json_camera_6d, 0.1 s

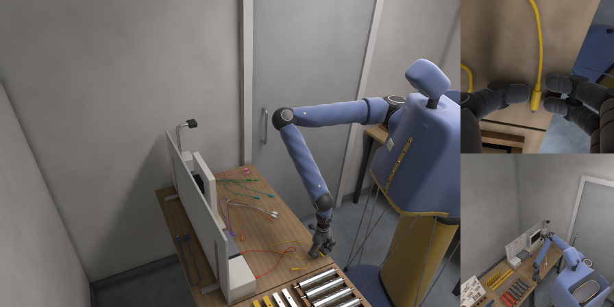R 460 513 1697, 8 84 54, 82 -36 44, 16, tips 0 -20 158, 15 19 159, -15 19 160. Base. Camera 1389, -3 -83 -56
{"arm": {"position": [0.460, 0.513, 1.697], "rotation": [-0.564, -0.408, 0.718, 0.822, -0.363, 0.439], "gripper": 0.016, "thumb": [0.000, -0.020, 0.158], "index": [0.015, 0.019, 0.159], "middle": [-0.015, 0.019, 0.160]}, "base": [0.000, 0.000, 0.000]}

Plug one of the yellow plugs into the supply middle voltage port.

{"arm": {"position": [0.461, 0.514, 1.698], "rotation": [-0.564, -0.406, 0.719, 0.821, -0.365, 0.438], "gripper": 0.009, "thumb": [0.000, -0.016, 0.159], "index": [0.015, 0.015, 0.160], "middle": [-0.015, 0.014, 0.160]}, "base": [0.000, 0.000, 0.000]}
